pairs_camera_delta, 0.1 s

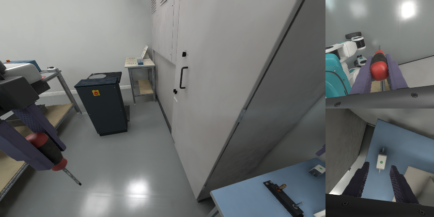R 655 195 419, -1 83 56, 40 51 -76, 48. L -232 96 224, 1 82 57, -10 -57 82, 29. Base. Camera 1344, 0 -82 -57

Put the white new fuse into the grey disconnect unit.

R: position x=+1 y=+2 z=-3 rotation rx=+0.5 ry=-6.3 rz=-4.9 | L: position x=+0 y=+0 z=+0 rotation rx=+0.1 ry=+0.0 rz=+0.0 grip=-29 | base forward=+0 left=+0 turn_left=+0.0
